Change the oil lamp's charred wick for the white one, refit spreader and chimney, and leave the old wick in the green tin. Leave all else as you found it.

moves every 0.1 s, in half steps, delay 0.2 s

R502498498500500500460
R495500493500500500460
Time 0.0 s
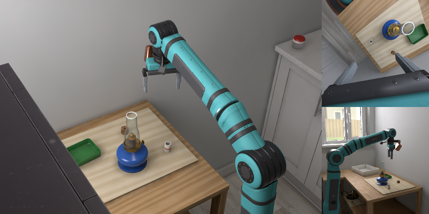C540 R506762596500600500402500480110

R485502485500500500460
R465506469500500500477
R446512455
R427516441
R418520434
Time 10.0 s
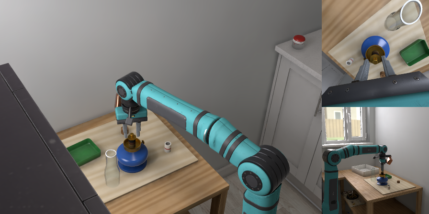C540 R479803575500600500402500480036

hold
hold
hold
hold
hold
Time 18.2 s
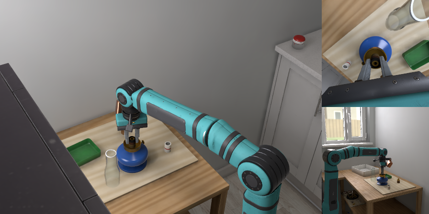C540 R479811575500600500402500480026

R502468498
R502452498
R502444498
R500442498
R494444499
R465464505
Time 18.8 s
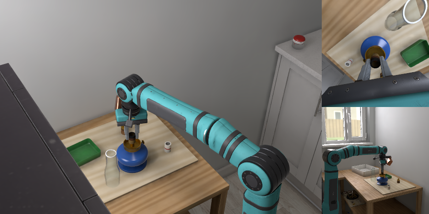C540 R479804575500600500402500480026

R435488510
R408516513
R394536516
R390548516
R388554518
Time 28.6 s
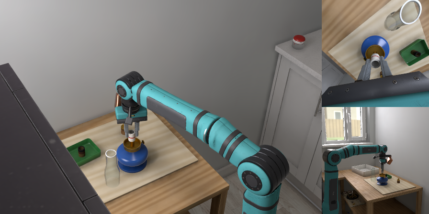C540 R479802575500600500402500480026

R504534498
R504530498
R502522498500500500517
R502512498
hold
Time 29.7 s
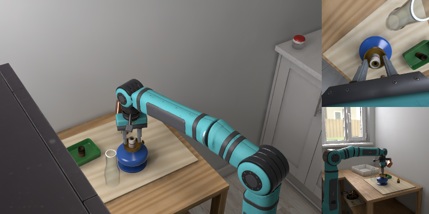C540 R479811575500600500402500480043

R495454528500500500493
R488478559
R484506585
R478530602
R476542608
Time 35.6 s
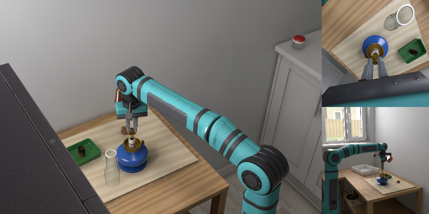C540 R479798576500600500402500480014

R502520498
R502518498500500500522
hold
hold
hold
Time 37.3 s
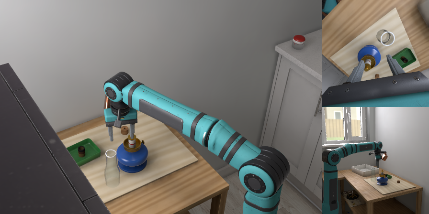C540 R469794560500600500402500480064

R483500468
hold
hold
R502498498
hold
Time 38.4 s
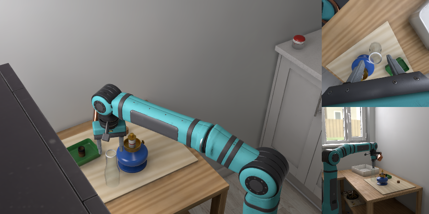C540 R462798549500600500402500480064

R502540498
R502520498
R502508498
hold
R504498498502500500471
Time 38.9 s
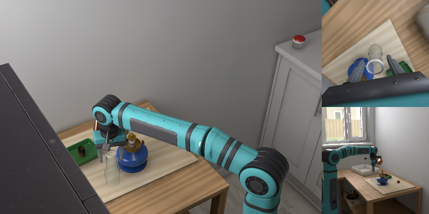C540 R461808549500600500402500480064

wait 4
R502496498500500500494
hold
hold
hold
R502482498
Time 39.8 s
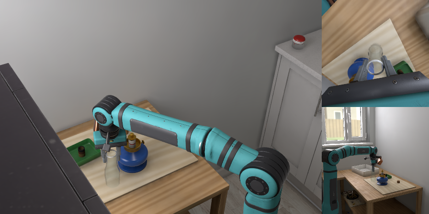C540 R462809549500600500402500480040

R502464498
R504432500
R506406505
R509386511
R514378519
R523378530
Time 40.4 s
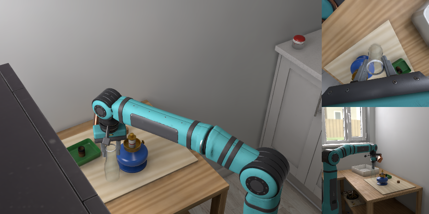C540 R462799549500600500402500480040

R534382543
R544396560
R555414576
R562442586
R562466588500500500500
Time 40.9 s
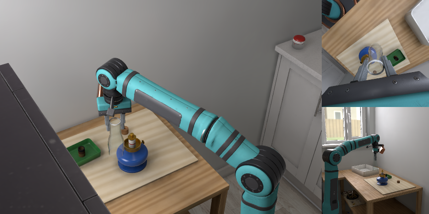C540 R467774557500600500402500480040

R551490573
R537504552
R522508526
hold
hold
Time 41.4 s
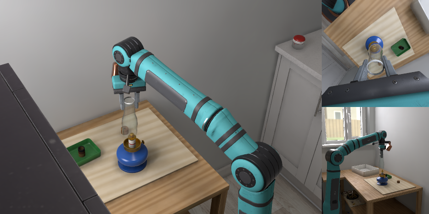C540 R478767574500600500402500480040

hold
R502514498
R504532498
R504550498
R504558498
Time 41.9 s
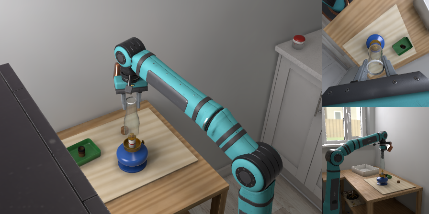C540 R479769575500600500402500480040

R502556498
R502546498
R502534498
R502524498
R502520498
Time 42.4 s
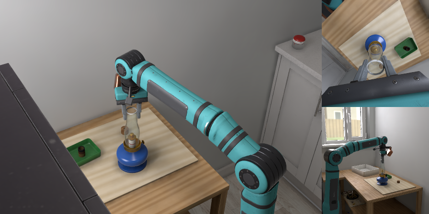C540 R479781576500600500402500480040

R502516498
R502510496
R502504498
hold
hold
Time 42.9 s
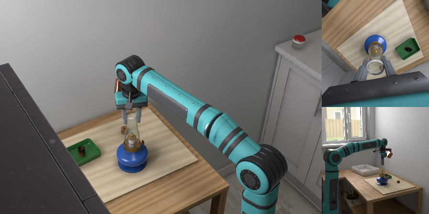C540 R479786575500600500402500480040

R502498498500500500530
hold
hold
hold
hold
hold
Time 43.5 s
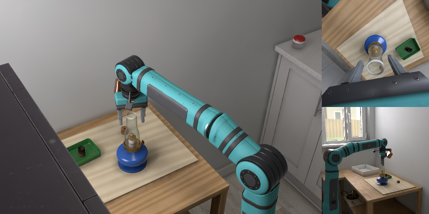C540 R479786575500600500402500480070

R502484498
R502468498
R502448498
R504436498
R509432493
R513434487500500500540
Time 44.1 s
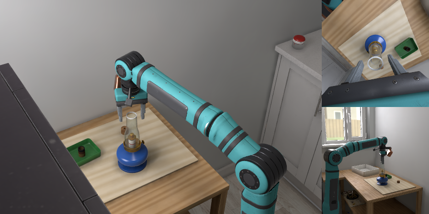C540 R479780575500600500402500480070

R522432478
R527428472
R527436472
R520452480
R513472489
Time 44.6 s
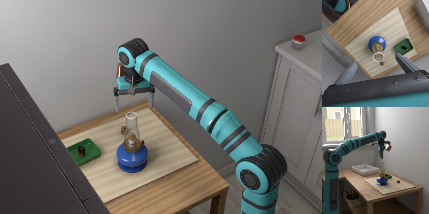C540 R483765572500600500402500480110

hold
hold
hold
hold
hold
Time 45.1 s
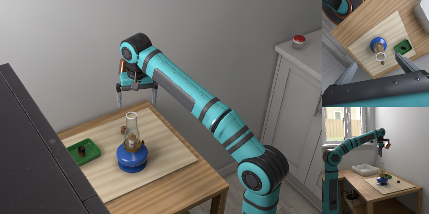C540 R485761570500600500402500480110

hold
hold
hold
hold
hold
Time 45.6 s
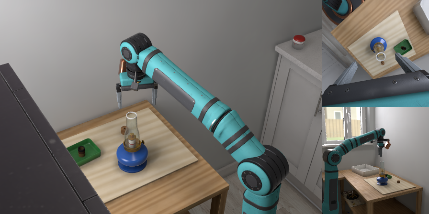C540 R485761570500600500402500480110

done
